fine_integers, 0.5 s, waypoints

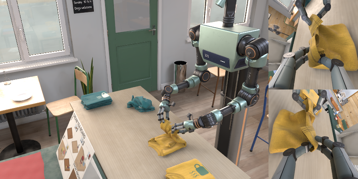R 466 -65 125, 55 64 -54, 71 -1 71, 0, tips 0 -6 143, 12 11 145, -12 9 145. L 464 53 122, 53 -65 -54, -71 1 -70, 0, tips 0 5 142, 12 -9 145, -12 -10 145. Base. Camera 1253 1087 1035, -41 -80 -43, -88 47 -4
46638,-6508,12520,16146,21666,14707,0,0,-637,14287,1152,1146,14529,-1151,870,14476,46369,5261,12181,-16033,21886,-14727,0,0,544,14176,1152,-875,14519,-1151,-1036,14539,0,0,0

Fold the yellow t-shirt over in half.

46447,-6553,12617,16123,21661,14705,0,0,1151,13284,1151,-446,13828,-1152,-445,13798,46189,5252,12331,-16007,21876,-14743,0,0,-931,13381,1151,615,13818,-1152,388,13864,36,-1,0
